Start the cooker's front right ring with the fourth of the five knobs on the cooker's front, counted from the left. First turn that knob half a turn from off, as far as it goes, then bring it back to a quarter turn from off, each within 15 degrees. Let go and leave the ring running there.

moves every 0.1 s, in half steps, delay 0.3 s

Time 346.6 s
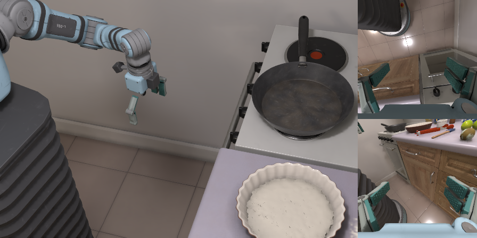C547 R394814379578541548547513413120e318767397 L454796537500600500549500587120e417761580

hold
R500504500 L500504500
R500516500e500516500 L500516500e500516500
R500534500e500534500 L500532500e500534500
R500548500e501548501 L500548500e500548500
R500554500e507548502 L500554500e496552498
R500550500e506546500 L500550500e496548498
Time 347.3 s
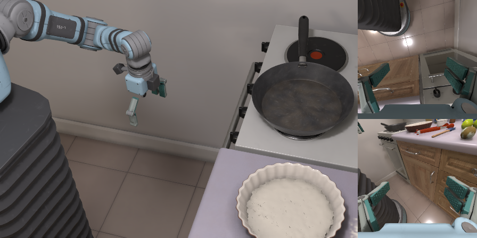C547 R394816379578541548547513413120e319768397 L454799537500600500549500587120e417762579

R500540500e500542500 L500540500e500542500
R500538500e497540500 L500538500e501540501
R500540500e500542500 L500540500e500542500
R500538500e499542499 L500538500e501540501
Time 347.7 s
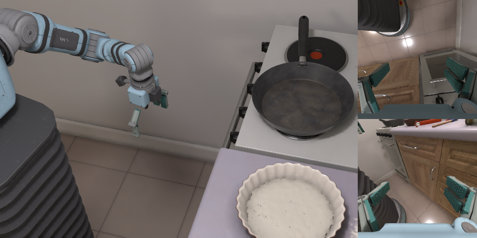C547 R394827379578540548547513413120e320778398 L454810537500600500549500587120e416772579

R499538499e497540500 L500538500e501540501
R499532499e493540498 L500532500e504536502
R500518500e490528498 L500518500e506524503
hold
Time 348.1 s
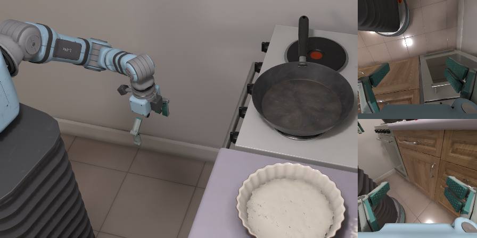C547 R394836379578541548547513413120e319787398 L454818537500600500549500587120e416781579

hold
hold
hold
L501502501500500500494
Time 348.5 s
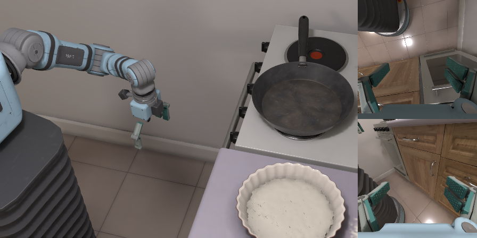C547 R394839379578541548547513413120e318792397 L454821537500600500549500587120e417786580

L510502504499500496500
L524504510497498489490
L546506519495498480500
L567510527491496470493
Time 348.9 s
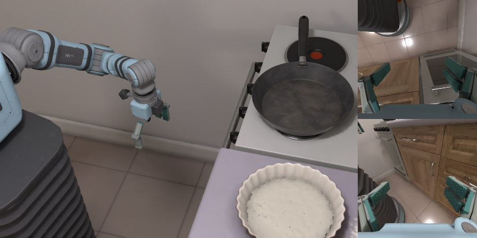C547 R394839379578541548547513413120e318792397 L454822537500600500549500587118e417786580

L577512532488496464500
L581512533487498463494
L577508532484498463500
L574508529484498463494
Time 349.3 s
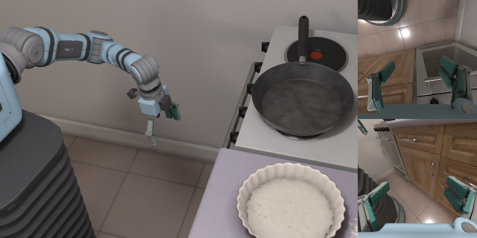C547 R394839379578541548547513413120e318792397 L465823542516599495547497588101e416780586

L570508527484500463500
L563508526482500464493
L559506524481500463500
L555506522481500463494
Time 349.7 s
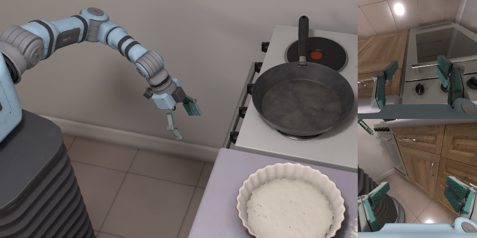C547 R394839379578541548547513413120e318792397 L481826548540591485545495589090e414767596

L548504521481500463500
L542504518481500466494
L536502518481500466500
L534502518482498464494
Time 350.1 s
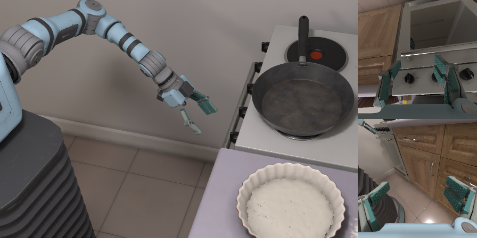C547 R394839379578541548547513413120e318792397 L493827553561575474544496590078e412762600

L528502515482496464500
L525504512481496466500
L524502510481496466500
L522502512482494464500
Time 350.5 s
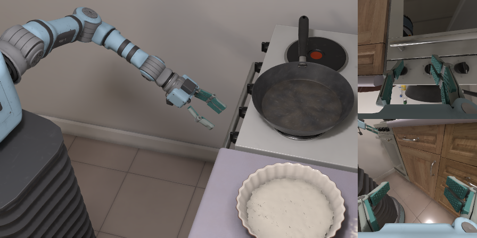C547 R394839379578541548547513413120e318792397 L500827557576554465543497590066e408768599

L522500512485490464500
L521500513487488466500
L520498512485488467500
L515498510487488469500
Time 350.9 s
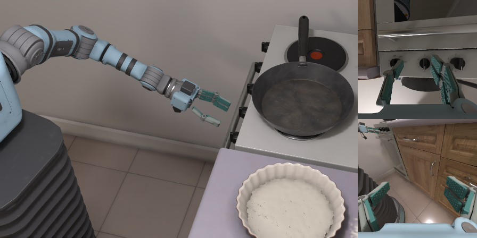C547 R394839379578541548547513413120e318792397 L505827559588529462540499591066e403780593

L511498506489490477500
L506500503493492484500
hold
hold
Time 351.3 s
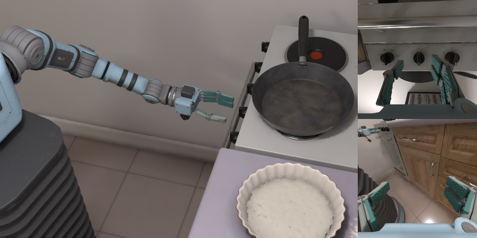C547 R394839379578541548547513413120e318792397 L508826561594505467533499594066e403790584

hold
L520498495497498500496
L540498490497498500492
L550500486
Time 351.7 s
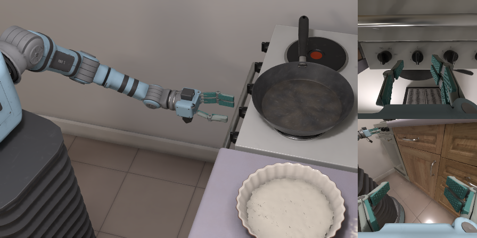C547 R394839379578541548547513413120e318792397 L509826561595500469531500595066e404793580

L547502486501498501496
L537500490
L524500493
L511500497
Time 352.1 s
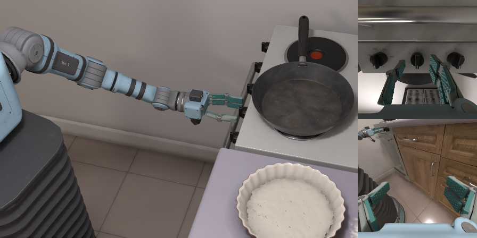C547 R394839379578541548547513413120e318792397 L516826559595499470530501595055e410794575

hold
hold
L500500500500500500460
L500500500500500500460
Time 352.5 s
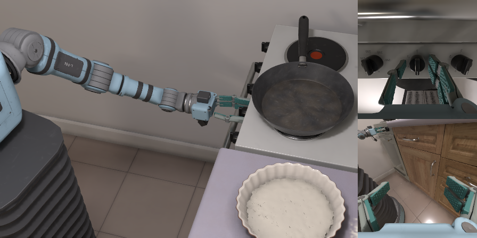C547 R394839379578541548547513413120e318792397 L521826558596500471529500596053e415794570

L500500500500500500460
L500500500500500500460
hold
hold
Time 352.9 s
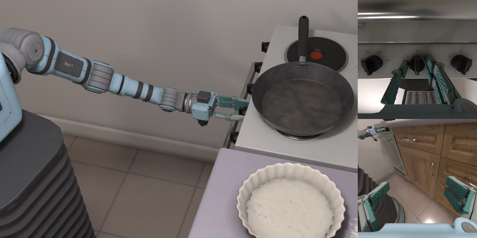C547 R394839379578541548547513413120e318792397 L521826558596500471529500596041e416794569

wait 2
L501500501514500495500
L501500501531500489500
L501500501560500482500
L501500501581500475500
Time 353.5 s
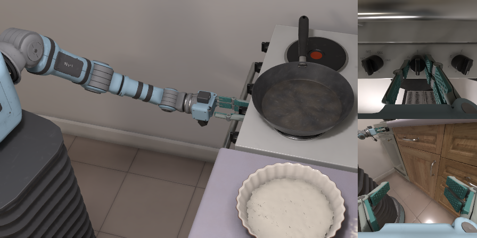C547 R394839379578541548547513413120e318792397 L521826557596500470530500596036e416794569

L501500501594500471500
L500498503594500471500
L500498503595500470500
L500498503593500470500
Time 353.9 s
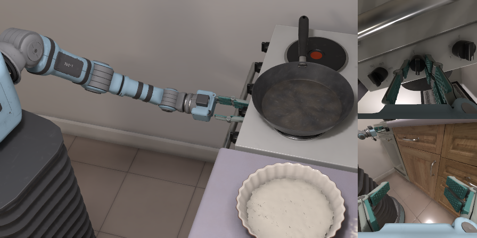C547 R394839379578541548547513413120e318792397 L521826557595500470527460588036e416794569

L501498501593500470500
L501498501595500470500
L501498501595500470500
L500498503594500471500
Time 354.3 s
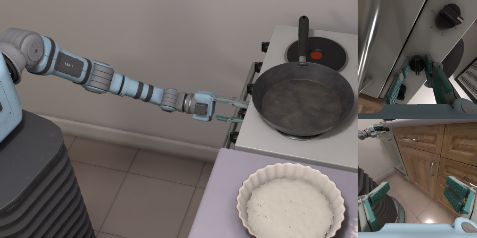C547 R394839379578541548547513413120e318792397 L521826557595500470513410541036e416794569

L500496503593498470500
L500496503595498470500
L501496501595500470500
L501496501595500470500
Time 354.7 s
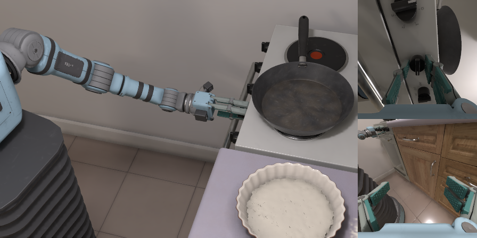C547 R394839379578541548547513413120e318792397 L521826557595500469492404475036e416794569

L501496501595500470500
L501496501593500470500
L501496501571500476500
L501496501547500483500
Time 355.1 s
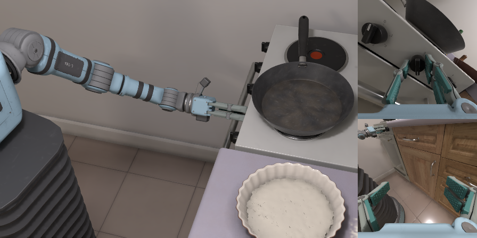C547 R394839379578541548547513413120e318792397 L521827557595500469475445421036e416794569

L500496500524500491500
hold
hold
hold
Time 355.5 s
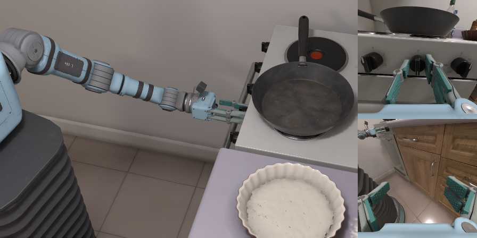C547 R394839379578541548547513413120e318792397 L521827558595501469469496405036e416794569

L500496500487500504500
L500496500470500509500
L500496500446500516500
L500496500425498522500
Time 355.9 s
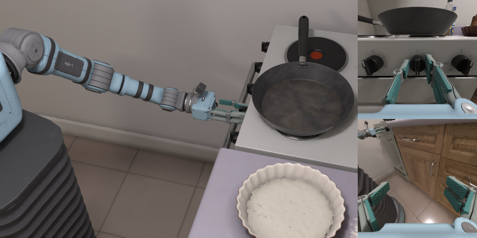C547 R394839379578541548547513413120e318792397 L521826558595501469469500405036e416794570

L501496501413498525500
L501496501413498525500
L501496501415498526500
L501496501415498526500
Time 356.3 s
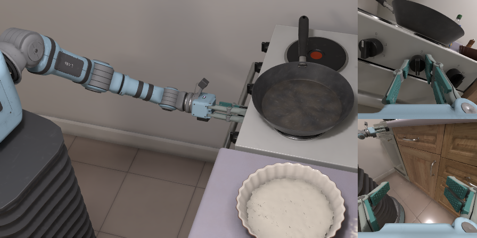C547 R394839379578541548547513413120e318792397 L521826557595501469473455415036e416794570

L501496501412498526500
L501496501416498525500
L501496501433498520500
L501496501457500513500
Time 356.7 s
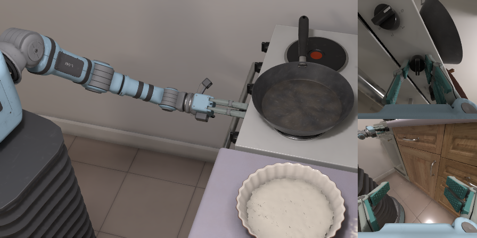C547 R394839379578541548547513413120e318792397 L521826557595500469487410458036e416794570

L501496501479500507500
hold
hold
L501498501501498499524
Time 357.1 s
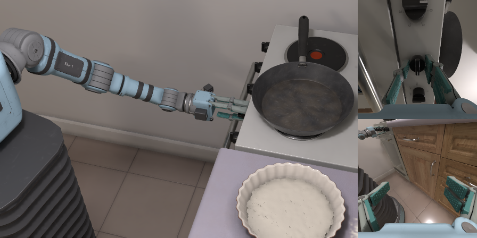C547 R394839379578541548547513413120e318792397 L521826557595500469500400499036e416794569

hold
hold
L499500501500500500500
L497500503500500500508
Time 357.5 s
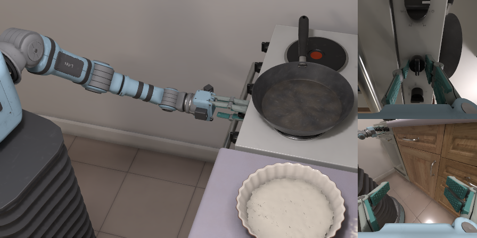C547 R394839379578541548547513413120e318792397 L521826557595500470500400501043e416794569

L484500507
L464500512500500500508
L437500518
L420500524500500500515
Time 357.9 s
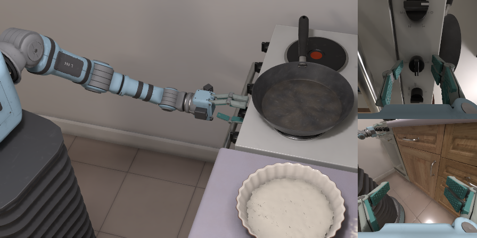C547 R394839379578541548547513413120e318792397 L521826558595499470500400500069e416794570

L416500525
L427498522
L457498513
hold
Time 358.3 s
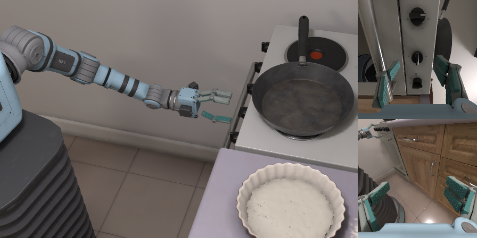C547 R394839379578541548547513413120e318792397 L507826562596501470501400500090e404793580

hold
L500500500
hold
hold
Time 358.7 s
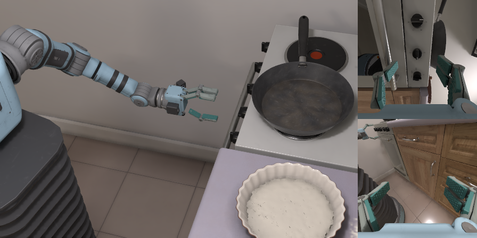C547 R394839379578541548547513413120e318792397 L500826564595500470500400500090e397790586

hold
hold
hold
hold
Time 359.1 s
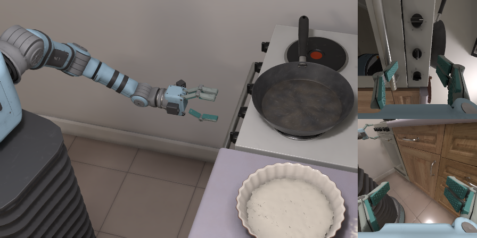C547 R394839379578541548547513413120e318792397 L500826564595500470500400500090e397790586

hold
hold
hold
hold
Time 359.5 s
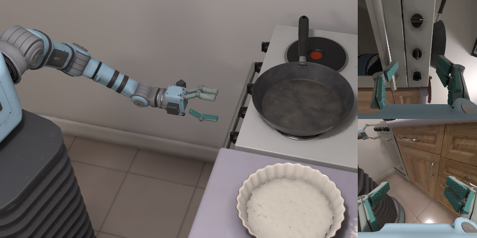C547 R394839379578541548547513413120e318792397 L500826564595500470500400500090e397790586

hold
hold
hold
hold
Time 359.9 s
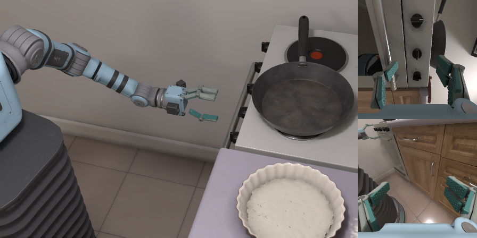C547 R394839379578541548547513413120e318792397 L500826564595500470500400500090e397790586

done
